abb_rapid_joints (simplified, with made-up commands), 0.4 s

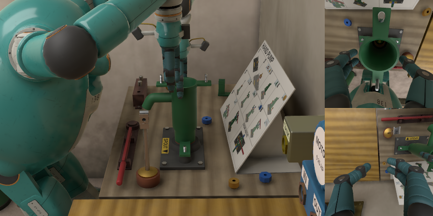R joints 111 90 -59 122 116 -102 -29, 382 -261 331, 1 1 -100, -2 100 1, 36, tips 0 -27 145, 12 26 146, -12 26 146. L joints 113 37 -71 107 -82 94 6, 394 -18 216, 0 3 -100, 1 -100 -3, 94, tips 0 56 145, 12 -56 147, -12 -55 147. Torso joints 425. Base. Camera 437 -1281 757, -7 90 -44, 100 6 -4
T_ROB_R: MoveAbsJ [110.7,89.9,-59.1,121.7,116.2,-101.5,-29.0], v10, fine, tool0;
T_ROB_R: g_MoveTo 36.2;
T_ROB_R: Set_thumb [0.0,-27.1,145.1];
T_ROB_R: Set_index [11.5,26.2,146.2];
T_ROB_R: Set_middle [-11.5,26.2,146.2];
T_ROB_L: MoveAbsJ [113.2,37.0,-70.9,107.0,-82.4,93.7,5.6], v10, fine, tool0;
T_ROB_L: g_MoveTo 94.5;
T_ROB_L: Set_thumb [0.0,56.0,145.2];
T_ROB_L: Set_index [11.5,-55.9,146.6];
T_ROB_L: Set_middle [-11.5,-55.2,146.8];
Set_torso [425.0];
Set_base [0.0,0.0,0.0];

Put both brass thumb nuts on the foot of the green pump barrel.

T_ROB_R: MoveAbsJ [103.8,85.7,-61.0,120.2,108.1,-96.5,-41.9], v200, fine, tool0;
T_ROB_R: g_MoveTo 36.6;
T_ROB_R: Set_thumb [0.0,-27.4,145.2];
T_ROB_R: Set_index [11.5,26.8,146.1];
T_ROB_R: Set_middle [-11.5,26.8,146.1];
T_ROB_L: MoveAbsJ [116.3,38.3,-68.1,106.2,-78.3,96.7,5.3], v100, fine, tool0;
T_ROB_L: g_MoveTo 93.2;
T_ROB_L: Set_thumb [0.0,53.1,145.2];
T_ROB_L: Set_index [11.5,-53.8,146.6];
T_ROB_L: Set_middle [-11.5,-53.4,146.8];
Set_base [-0.1,-0.1,0.0];
